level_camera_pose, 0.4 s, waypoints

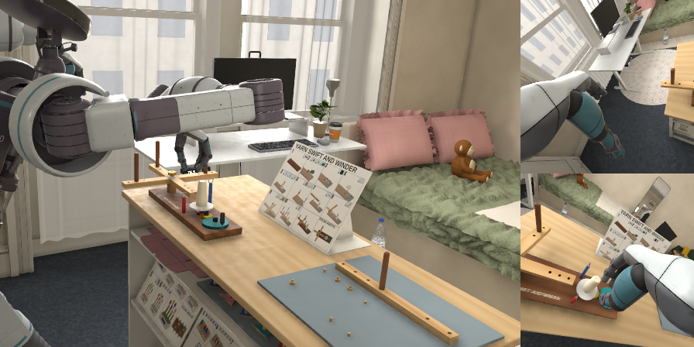R -198 539 1809, -1 100 0, 93 0 38, 24, tips 21 36 153, 34 80 155, 9 80 155. L -687 373 2094, 0 100 0, -19 0 -98, 119, tips 21 14 152, 30 -130 154, 6 -130 154. Base. Camera 755, 2 29 96, 100 -7 0
R450635702499600500593500538024t500500500i500500500m500500500 L328593773500600500481500402119t500500500i500500500m500500500 B500500500

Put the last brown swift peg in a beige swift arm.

R481637679500600500597500525024i500499500
